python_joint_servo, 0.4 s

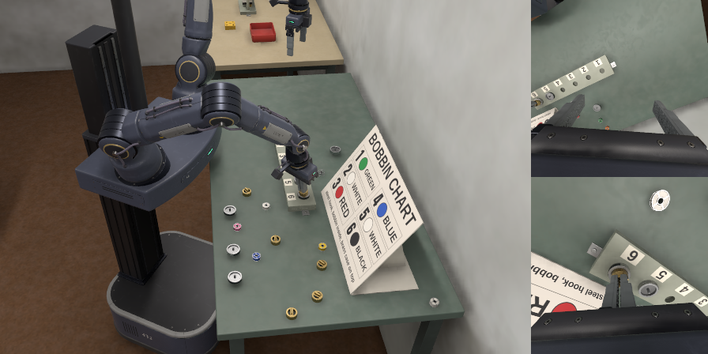R joints -16 67 16 84 -43 37 -13, 497 85 63, 8 21 -97, -94 34 0, 3. L joints 10 -1 -25 95 -17 75 -32, 310 479 344, 0 0 -100, 0 100 0, 110. Torso joints 581. Base. Camera 889 -1094 1155, -31 70 -65, 91 41 0
right.servo_j([-0.274, 1.169, 0.282, 1.463, -0.746, 0.639, -0.225])
right.gripper.move(0.003)
left.servo_j([0.175, -0.019, -0.442, 1.656, -0.303, 1.306, -0.567])
left.gripper.move(0.110)
torso.move(0.581)
base.move(0.000, 0.000, 0.000)

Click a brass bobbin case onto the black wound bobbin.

right.servo_j([-0.338, 1.216, 0.259, 1.358, -0.723, 0.819, -0.228])
right.gripper.move(0.000)
left.servo_j([0.174, -0.020, -0.442, 1.656, -0.303, 1.307, -0.566])
